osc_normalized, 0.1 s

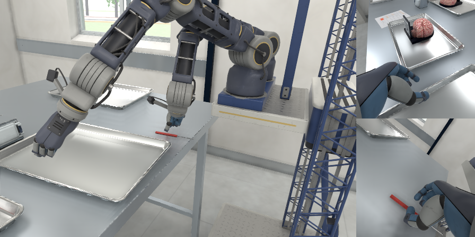R 428 317 27, 31 4 -95, 12 -99 0, 10, tips 14 23 91, 14 55 91, 5 37 62, -8 34 55. L 542 737 124, 58 -27 -77, 6 -93 37, 16, tips 13 -19 105, 13 -60 105, 5 -37 62, -9 -34 56. Camera 38 1111 436, 37 -84 -38, -91 -42 4

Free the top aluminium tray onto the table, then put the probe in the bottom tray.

[-0.001, -0.001, -0.037, 0.000, 0.000, 0.000, 0.72, 0.000, 0.000, 0.000, 0.000, 0.000, 0.000, 0.000, 0.000, 0.000, 0.000, 0.000, 0.000, 0.000, 0.000, 0.000, 0.000, 0.000, 0.000, 0.58, 0.000, 0.000, 0.000, 0.000, 0.000, 0.000, 0.000, 0.000, 0.000, 0.000, 0.000, 0.000]
